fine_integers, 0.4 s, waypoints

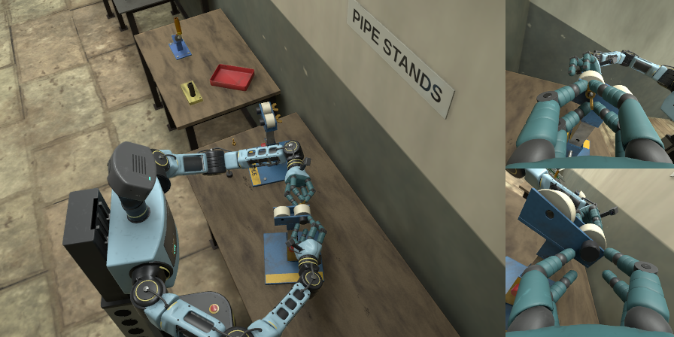R 552 -7 1046, 19 97 -12, 72 -5 69, 39, tips 18 -28 131, 19 27 131, -19 27 131, -19 -27 131. L 548 83 1059, -7 -100 0, -89 6 45, 0, tips 19 5 130, 19 -9 131, -19 -4 129, -19 11 131. Base. Camera 375 -831 2375, 2 64 -77, 99 -13 -8
55194,-670,104594,-9991,-18456,-17664,3896,1843,-2777,13117,1857,2739,13147,-1857,2705,13105,-1857,-2725,13108,54845,8290,105928,13552,-8986,8086,0,1892,520,13032,1857,-941,13078,-1857,-380,12949,-1857,1073,13069,0,0,0

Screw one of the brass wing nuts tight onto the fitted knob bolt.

55215,-678,104581,-9995,-18464,-17657,3867,1842,-2803,13113,1857,2791,13145,-1857,2681,13117,-1857,-2719,13124,54908,8308,105904,13530,-9050,8185,1448,1894,1473,13064,1857,-1707,13079,-1857,-1316,13003,-1857,1868,13056,1,-7,1
